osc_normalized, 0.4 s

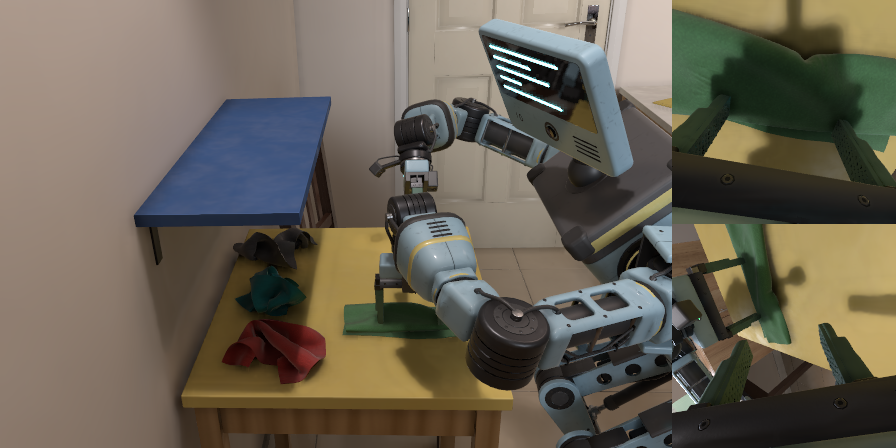R 497 -57 121, 0 71 -71, 1 -71 -71, 65. L 517 138 28, 1 0 -100, -100 3 -1, 99. Base. Camera 561 1156 715, 8 -90 -44, -100 -6 -5

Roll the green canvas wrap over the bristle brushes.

[0.000, 0.000, 0.000, 0.000, 0.000, 0.000, -0.18, 0.000, -0.126, 0.001, 0.000, 0.000, 0.000, -0.80, 0.000, 0.000, 0.000]
